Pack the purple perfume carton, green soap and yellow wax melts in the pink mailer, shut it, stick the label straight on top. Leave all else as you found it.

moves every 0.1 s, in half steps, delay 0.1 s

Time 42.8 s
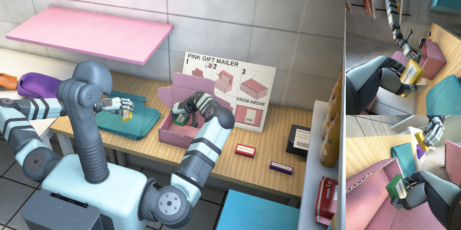C542 R504752533515592537407500537044t513512604i517569605m504569606r489565602e531678444 L445740535559570540420557519039t514491605i517439606m504439605r490440602e348693480

R506582493508496499500
R503578497
R499564496
R499542498t499523494i500486498m500492498r501498500
R500520496t500508499i500495500m500497500r500499500
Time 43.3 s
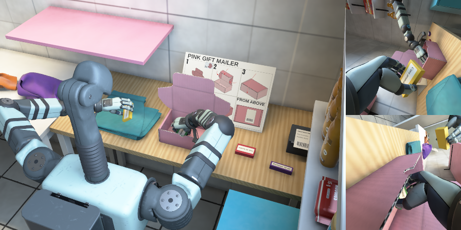C542 R505773533515590541406499535044t513512604i517569605m504569606r489565602e532689447 L445740535559570540420557519039t514491605i517439606m504439605r490440602e348693480

R500506496t500499500i500501500m500501500r500501500
hold
Ri500501500m500501500r500502500
Rt501500500i500501500m500501500r500502500
Rt500498500i500503500m500503500r500504500
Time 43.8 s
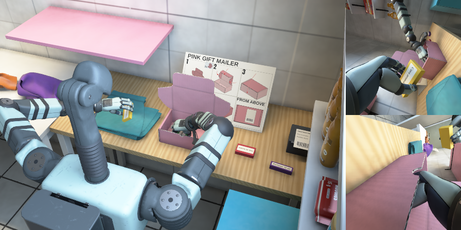C542 R505775533515590542406499535049t513509604i517571605m504571606r489566602e532692448 L445740535559570540420557519039t514491605i517439606m504439605r490440602e348693480

Rt500493500i500507500m500506500r500508500 Lt500477496
R501498497t499492500i500507500m500506500r500508500
Rt500495500i500504500
Ri500500499m500500499
Rt500501500i500498500
Ri500498500
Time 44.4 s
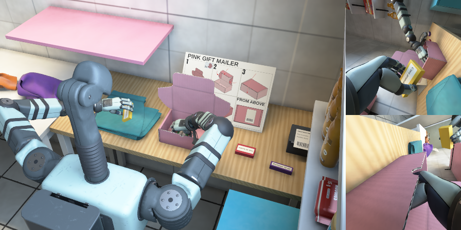C542 R505774533515590542406499535061t513503604i517577605m503576605r489575602e532692448 L445740535559570540420557519040t513491605i517439606m504439605r490440602e348693480

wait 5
R500496496
hold
hold
R501500497
R501492497e503506501
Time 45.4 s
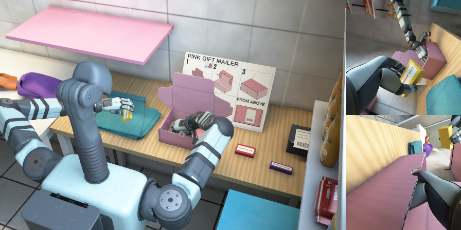C542 R505774533515590542406499535059t513503604i517575605m503575605r489575602e532691448 L445740535559570540420557519040t513491605i517439606m504439605r490440602e348693480

R501458497e506482493
R506420498500502500500e505454485 L507498497501500502500
R523414489497514499500e510442477 L539498495501504513500
R542426481496528500500 L573498495501508523500
R567448473496536500500 L596502492502508527500t500476496i500516496
